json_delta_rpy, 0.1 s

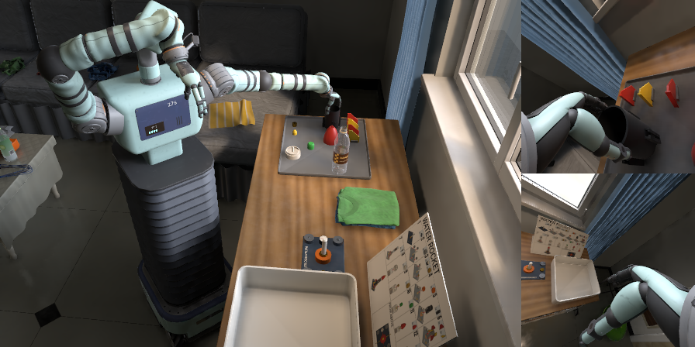R 404 -10 643, 0 0 -100, 100 0 0, 81, tips 13 -10 103, 18 89 104, 3 90 105. L -31 869 107, 0 0 -100, 20 -98 0, 64, tips 13 -1 105, 18 -77 106, 3 -78 106. Base. Camera 1364 -400 1242, -66 40 -63, 54 84 -2

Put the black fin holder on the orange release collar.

{"left": {"position": {"x": 12.6, "y": 7.1, "z": 19.1}, "rotation": {"roll": 0.0, "pitch": 0.0, "yaw": -0.5}, "grip": 0.61}}
